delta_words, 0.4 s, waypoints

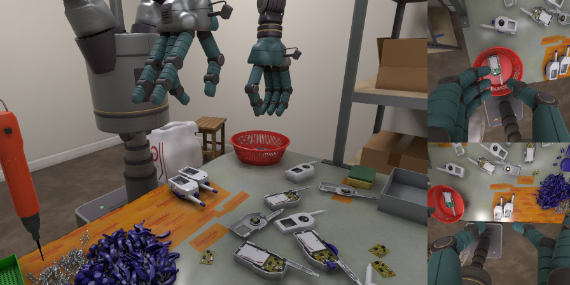R -46 125 719, 7 100 -1, -62 3 -78, 70, tips 0 -50 230, 37 164 207, 0 48 233, -37 161 210. L 177 231 961, -5 98 -18, -73 -15 -67, 40, tips 0 36 232, 37 -33 234, 0 -33 234, -37 -33 235. Camera 415, -1 35 94, 100 2 0

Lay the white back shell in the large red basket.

done
